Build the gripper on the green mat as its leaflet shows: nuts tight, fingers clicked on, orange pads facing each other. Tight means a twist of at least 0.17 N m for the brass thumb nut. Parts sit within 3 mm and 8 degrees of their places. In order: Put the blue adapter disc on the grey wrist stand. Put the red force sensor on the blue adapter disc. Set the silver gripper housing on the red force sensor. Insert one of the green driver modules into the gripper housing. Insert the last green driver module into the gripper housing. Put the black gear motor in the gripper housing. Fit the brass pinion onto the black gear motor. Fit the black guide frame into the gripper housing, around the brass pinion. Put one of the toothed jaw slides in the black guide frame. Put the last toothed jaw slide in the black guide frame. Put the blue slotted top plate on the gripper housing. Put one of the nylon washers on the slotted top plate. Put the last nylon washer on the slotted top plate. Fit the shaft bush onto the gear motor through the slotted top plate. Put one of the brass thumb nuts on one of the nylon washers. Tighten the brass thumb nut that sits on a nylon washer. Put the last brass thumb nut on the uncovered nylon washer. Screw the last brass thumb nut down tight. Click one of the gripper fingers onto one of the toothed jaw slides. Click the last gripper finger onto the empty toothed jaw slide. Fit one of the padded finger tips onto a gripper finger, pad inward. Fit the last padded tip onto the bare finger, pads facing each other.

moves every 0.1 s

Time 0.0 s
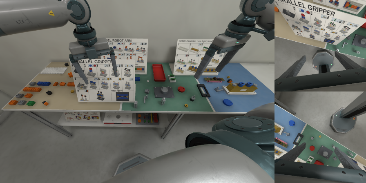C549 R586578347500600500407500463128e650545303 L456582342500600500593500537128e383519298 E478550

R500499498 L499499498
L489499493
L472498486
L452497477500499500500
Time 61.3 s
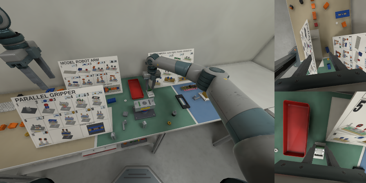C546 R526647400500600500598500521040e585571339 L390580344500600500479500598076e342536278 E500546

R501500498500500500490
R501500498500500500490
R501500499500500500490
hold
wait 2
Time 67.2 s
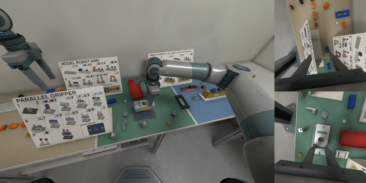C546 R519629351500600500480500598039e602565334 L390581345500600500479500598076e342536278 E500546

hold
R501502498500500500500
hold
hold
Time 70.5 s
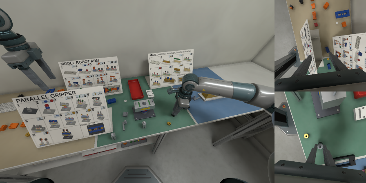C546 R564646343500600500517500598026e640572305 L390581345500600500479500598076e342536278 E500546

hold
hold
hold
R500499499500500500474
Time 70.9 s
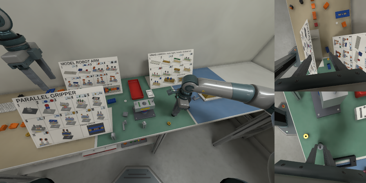C546 R564647343500600500517500598026e640573304 L390581345500600500479500598076e342536278 E500546

hold
hold
hold
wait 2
R501484499
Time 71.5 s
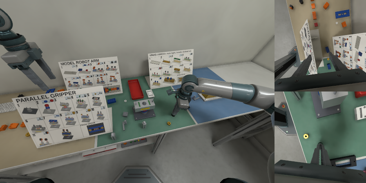C546 R564647343500600500517500598007e640573305 L390581345500600500479500598076e342536278 E500546

R500467499
R499444500
R494430499500499500500e496465511
R481424501500496500500
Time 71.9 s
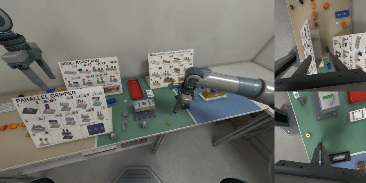C546 R564633343500600500517500598007e640566306 L390581345500600500479500598076e342536278 E500546

R464427503500492500500
R446437505499489500500
R433449507499486500500
R424460508500484500500
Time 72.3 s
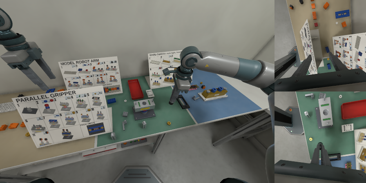C546 R549612345500600500507500600007e629556318 L390581345500600500479500598076e342536278 E500546

R419469508500483500500e428481550
R420478508501483500500e427483544
R425487507500484500500
R437502506501487501500
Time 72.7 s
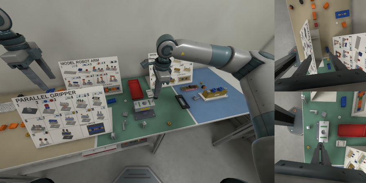C546 R527604348501600500491500600007e606550333 L390581344500600500479500598076e342536278 E500546

R452516504500490501500
R470530502501494501500
R485537501
R495535499
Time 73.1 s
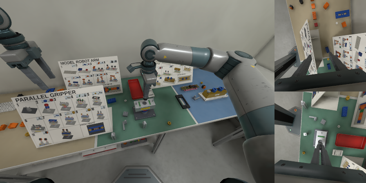C546 R512611349501600500480500598007e595553337 L391580344500600500479500598076e342536278 E500546

R499527499
R500517498
hold
R501502499
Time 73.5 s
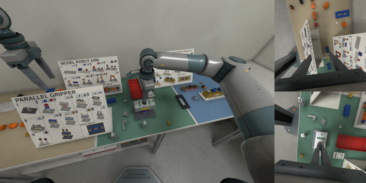C546 R511618349500600500480500598007e595558337 L390580344500600500479500598076e342536278 E500546

hold
hold
R501499499
hold
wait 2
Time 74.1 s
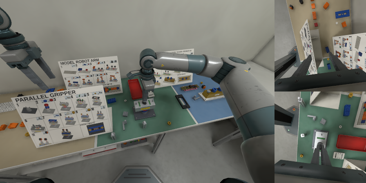C546 R511618349500600500480500598007e595558337 L390580344500600500479500598076e342536278 E500546

hold
R501500499
R502501498499499500500
R502503498
R502504498
R501505499
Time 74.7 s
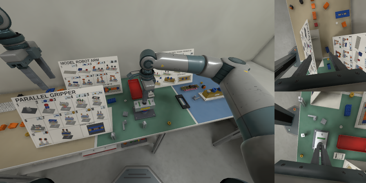C546 R511619349500600499479501598007e595559337 L390580344500600500479500598076e342536278 E500546

R501504499
hold
hold
hold
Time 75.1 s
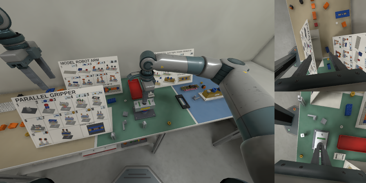C546 R511621349500600499479501598007e595560337 L390580344500600500479500598076e342536278 E500546

R501507499
R501514499
R501519499
R501519499
